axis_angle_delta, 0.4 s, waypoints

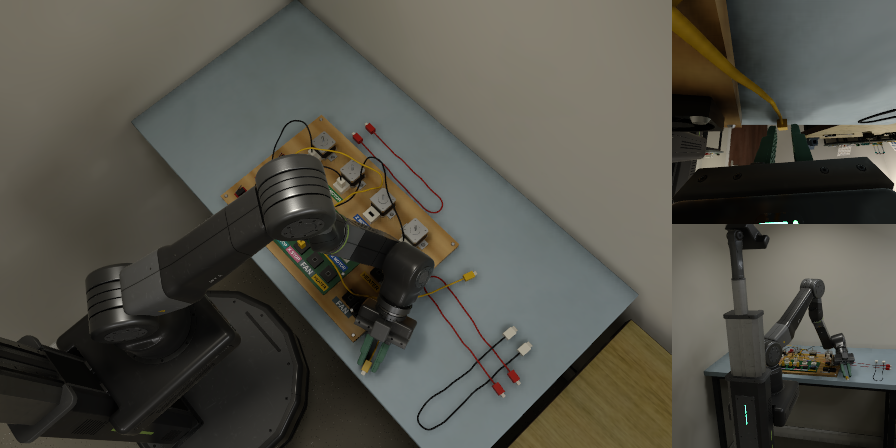R 335 -353 22, -74 -27 -61, 34 -94 0, 20. Base. Camera 230 -498 1237, 20 32 -93, 74 -67 -7

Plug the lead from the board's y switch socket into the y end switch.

position: 0.0 0.0 -0.2; rotation: 0.79 0.61 -0.04 0.1; gripper: 0.0
base: 0.0 0.0 0.0
